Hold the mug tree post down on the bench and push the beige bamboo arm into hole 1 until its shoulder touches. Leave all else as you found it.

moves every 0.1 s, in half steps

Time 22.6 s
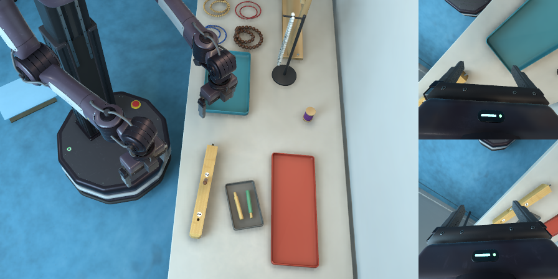C562 R473788373500600500575500566110e402742428 L523809441500600500575500566110e469745513

R498498500 L498498500
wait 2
Re516496500
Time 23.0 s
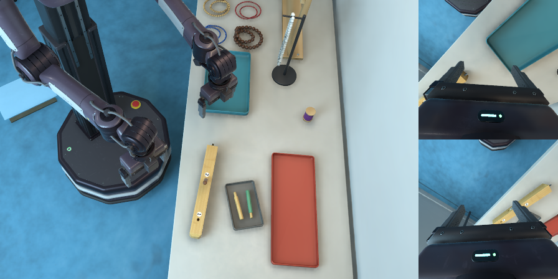C562 R473788373500600500575500566110e402742428 L523809441500600500575500566110e469745513

hold
Re520494497
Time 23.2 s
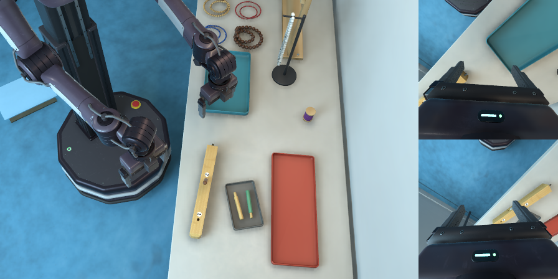C562 R473788373500600500575500566110e403742429 L523809441500600500575500566110e469745513

hold
Re521492493
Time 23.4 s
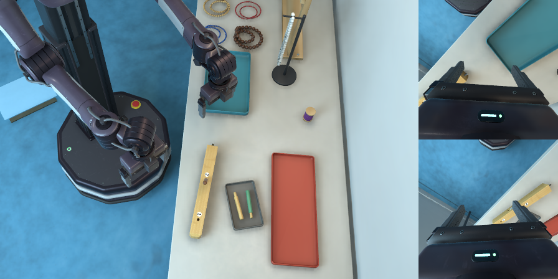C562 R473788373500600500575500566110e405741429 L523809441500600500575500566110e469745513

Re525490492
R500496502500498498460 L500498498500500500460
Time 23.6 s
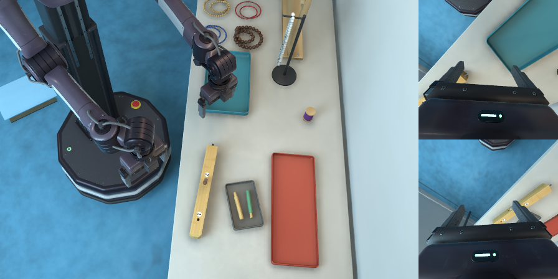C562 R473788373500600500575500566110e407741428 L523809441500600500575500566110e469745513

R504492499498492499460 L501492489498502499460
R507484496493482498460 L506484474495506497460
